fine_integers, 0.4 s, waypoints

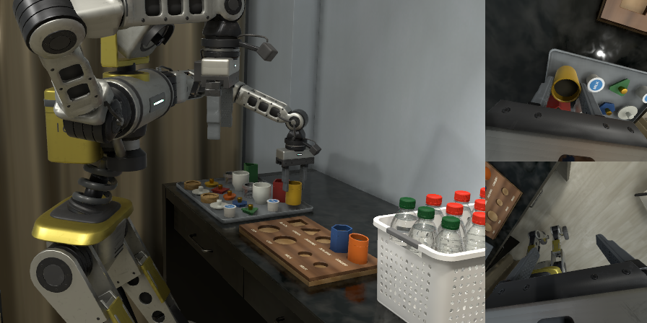R 304 -265 391, 0 0 -100, 0 -100 0, 110. L 402 481 74, 0 0 -100, -83 -56 0, 49. Base. Camera 485 -1259 576, -14 96 -24, 99 14 2
30362,-26473,39150,-31407,13,-11,11000,40203,48143,7406,-27720,14746,-21,4854,0,0,0

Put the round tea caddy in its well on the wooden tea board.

30367,-26488,39143,-31406,13,-11,11000,45232,33243,9939,-27707,14763,-15,4258,-15,-1,-1
